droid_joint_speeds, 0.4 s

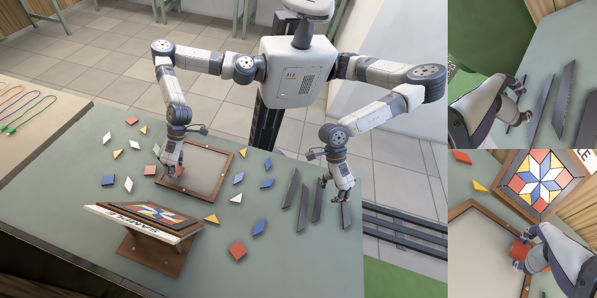R joints 65 108 -74 121 63 -54 53, 406 -529 43, 0 0 -100, 90 -45 0, 40, tips 15 18 124, 23 73 125, 6 73 125, -10 42 56, -22 42 51. L joints 113 12 -117 99 73 -77 111, 568 19 64, 0 0 -100, -93 -37 0, 42, tips 15 -18 124, 24 -76 125, 6 -76 125, -10 -41 66, -21 -39 60. Torso joints 613. Base. Camera 908 -419 786, -62 9 -78, 11 99 3

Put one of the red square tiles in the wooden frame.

[0.00, -0.01, 0.00, 0.00, -0.01, 0.00, 0.01, 0.74, 0.000, 0.000, 0.000, 0.000, 0.000, 0.000, 0.000, 0.000, 0.000, 0.000, 0.000, 0.000, 0.000, 0.000, 0.000, -0.01, 0.00, 0.00, 0.00, 0.00, 0.00, 0.00, 0.56, 0.000, 0.000, 0.000, 0.000, 0.000, 0.000, 0.000, 0.000, 0.000, 0.000, 0.000, 0.000, 0.000, 0.000, 0.000, 0.000, 0.000, 0.000, 0.000]
